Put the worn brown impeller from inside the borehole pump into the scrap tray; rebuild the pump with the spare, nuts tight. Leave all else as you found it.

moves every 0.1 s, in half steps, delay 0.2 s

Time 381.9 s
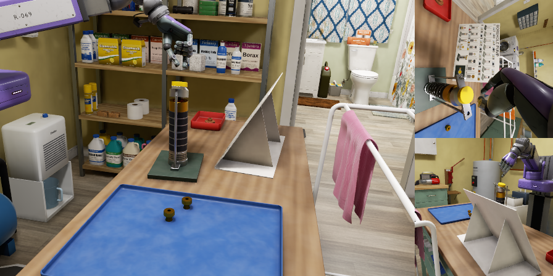C520 R481539524510587452590513542000t517546618i517560621m506537586r491531577l482532569e429496526

R499504463527528495500
R498504465527528495500i500494499
R498502465527530495500i501494499
R498502465527528495500
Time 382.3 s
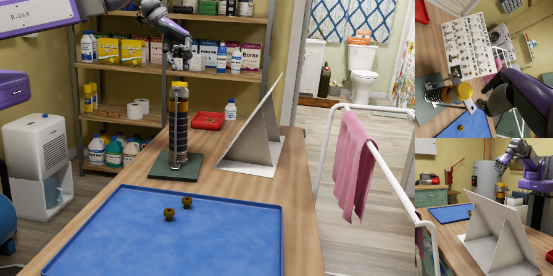C520 R481540517505595469597503525000t515538622i515567623m507536587r491531578l482532570e428496517

R498504468527528495500i500500501
R498510470523526497500i500502501
R498514476520522500500i500501500
R498518482518520501500i500498500
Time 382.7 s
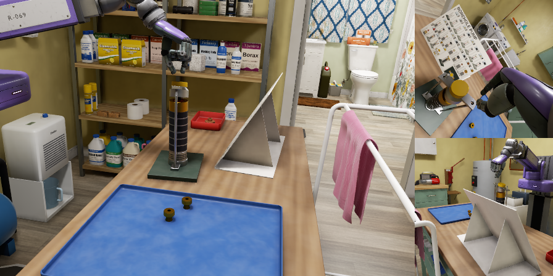C520 R480542512503599486600498505000t515537622i516564623m507536587r491531578l482532570e427498510

R498520487517518502500
R497522492514514503500i499500500
R498518493511512503500i500498500
Ri501496499
